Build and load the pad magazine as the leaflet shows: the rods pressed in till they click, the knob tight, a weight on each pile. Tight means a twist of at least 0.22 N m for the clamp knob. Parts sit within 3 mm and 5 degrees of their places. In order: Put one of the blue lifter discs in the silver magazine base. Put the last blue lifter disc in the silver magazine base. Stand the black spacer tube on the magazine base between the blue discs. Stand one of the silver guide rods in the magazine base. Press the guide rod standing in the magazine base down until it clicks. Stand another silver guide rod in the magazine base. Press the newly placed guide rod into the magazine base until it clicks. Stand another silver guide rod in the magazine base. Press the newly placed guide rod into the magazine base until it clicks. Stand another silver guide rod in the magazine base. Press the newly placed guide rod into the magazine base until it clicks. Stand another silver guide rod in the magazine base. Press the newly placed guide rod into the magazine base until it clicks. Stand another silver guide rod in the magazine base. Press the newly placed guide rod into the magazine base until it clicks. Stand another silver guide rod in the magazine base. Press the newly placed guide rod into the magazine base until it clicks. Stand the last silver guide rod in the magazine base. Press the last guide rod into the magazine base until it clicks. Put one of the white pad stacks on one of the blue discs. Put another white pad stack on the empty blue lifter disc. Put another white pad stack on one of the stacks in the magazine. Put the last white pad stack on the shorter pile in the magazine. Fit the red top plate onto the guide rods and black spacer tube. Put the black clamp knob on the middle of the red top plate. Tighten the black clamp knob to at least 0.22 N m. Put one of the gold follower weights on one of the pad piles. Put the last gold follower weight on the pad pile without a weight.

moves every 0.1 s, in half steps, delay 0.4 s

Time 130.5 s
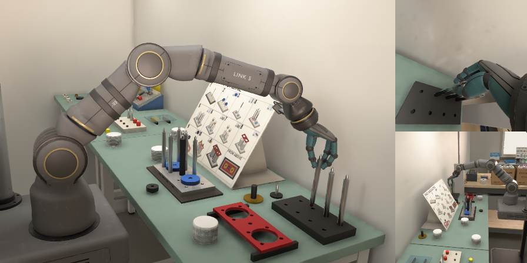C517 R580583479500600500600500508006t512530604i520548606m506549606e477525461

R374498557
R374500557500500500500
R374500557500500500500
R375500559
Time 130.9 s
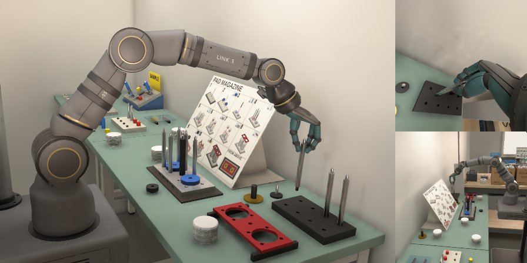C517 R568575485501600500600499508006t512530604i520548606m506549606e466516461

R375500559500500500500
R375500559
R375500559
R376502556500500500500
